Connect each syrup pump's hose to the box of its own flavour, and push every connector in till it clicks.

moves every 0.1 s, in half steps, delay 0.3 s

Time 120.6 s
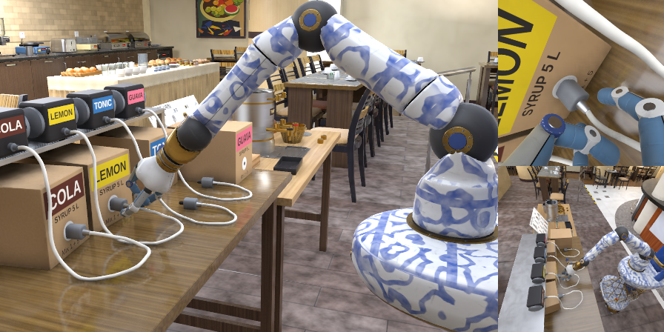C517 R433602516434571526566571474047t500528602i529517647m471517646e534503492

hold
R504476498
R511450496
R535438492
R557440496502504499500
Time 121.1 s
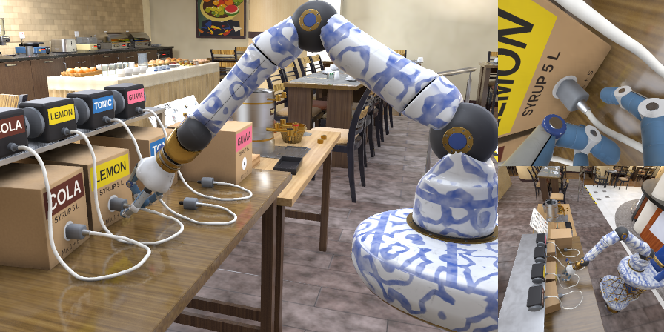C517 R433600516434571526566571474048t500529602i529517647m470517646e535502491

R579456502504512498500
R588474511507522496500
R580488538507526496500
R567494563507528496500
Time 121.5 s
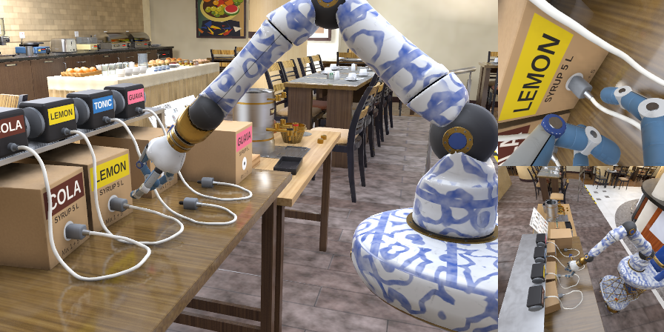C517 R445588515435570529565571472048t500529602i529517647m470517646e545489487

R553498583508528498500
R541500591510528497500
R534502595509528495500
R530502595509528495500
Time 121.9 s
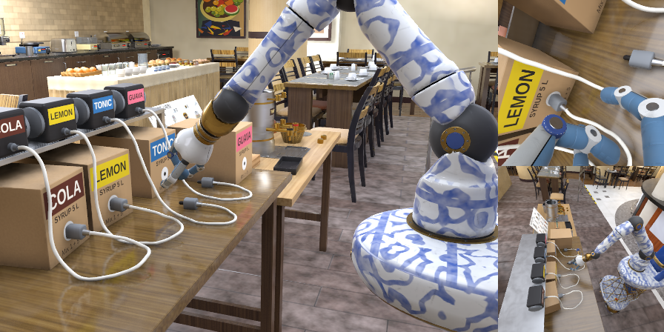C517 R461586530445569547559572463048t500529602i529517647m470517646e551484487

R530502595508528498500e491518521
R530500595508528498500e493520524
R530500595510528497500e490524524
R530502595510526497500
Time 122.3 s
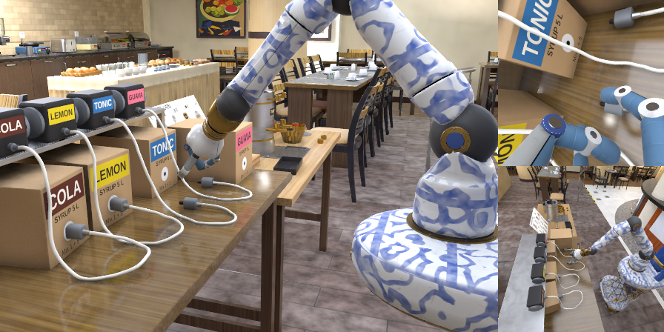C517 R467586548456567559553573457048t500529602i529517647m470517646e549487490

R525508596508524498500
R518516595508522498500
R502530581
R488542566503504501500
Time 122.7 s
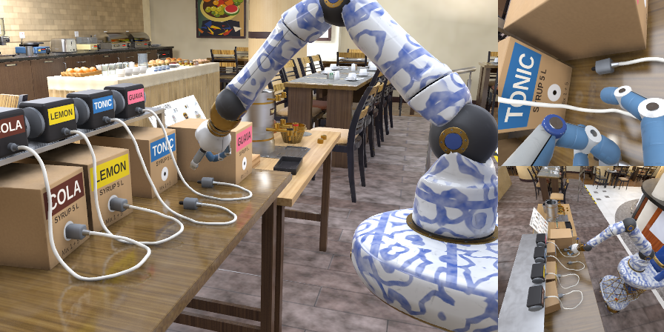C517 R474587569470564570546574451048t500529602i529517647m470517646e546493496

R483542544
R482534526
R488516511
hold
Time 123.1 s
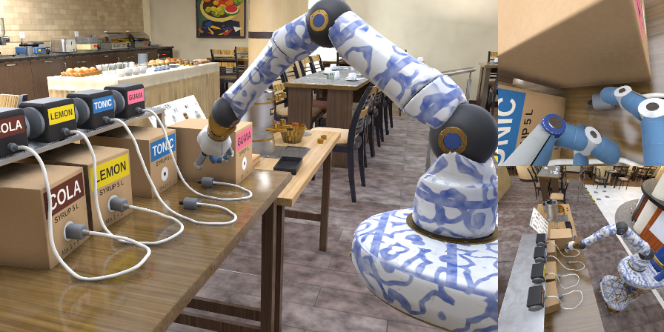C517 R473595585475563573543575450048t500529602i529517647m470517646e542504503

hold
R500500500
R499502503
R490508515499500503500
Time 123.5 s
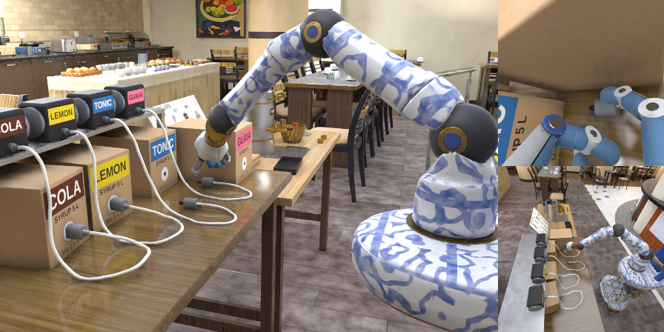C517 R472596585474563573543575451048t500529602i529517647m470517646e540507504

R481518527498498505500
R481536524498498505500
R491546516500498504500
R496544509
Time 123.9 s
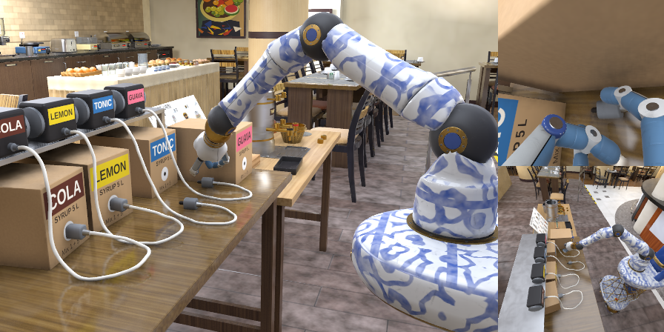C517 R469599588473563573542576450048t500529602i529517647m470517646e540510506

R497534504
R498518501
R500506500
hold
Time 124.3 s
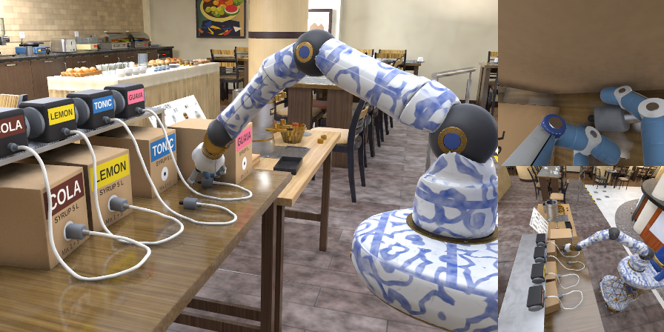C517 R468607591471562573541577451048t500529602i529517647m470517646e537517508

hold
R499498494498494501500e508494507
R498498488497486499500
R497498481496476500500
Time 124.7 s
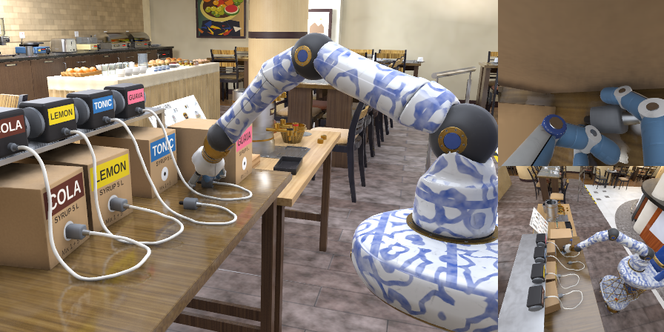C517 R468608591470562572542577451048t500529602i529517647m470517646e537518508

R495500475493470499500
R498500471493466499500
R499500469491464500500
R499498469491462500500
